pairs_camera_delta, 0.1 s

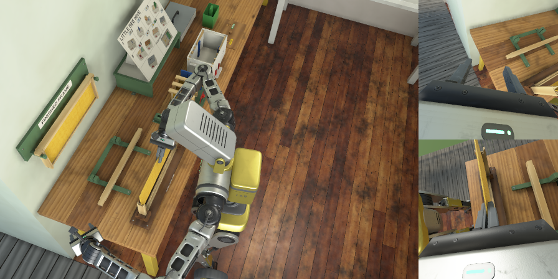R -229 93 1771, -26 92 30, -94 -31 13, 2. L -510 369 1554, -48 -16 86, 80 -48 36, 70. Base. Camera 1781, 6 -53 -85

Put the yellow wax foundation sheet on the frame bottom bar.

R: position x=-3 y=+12 z=+19 grip=+1 | L: position x=+0 y=+0 z=+0 | base forward=+0 left=+0 turn_left=+0.0
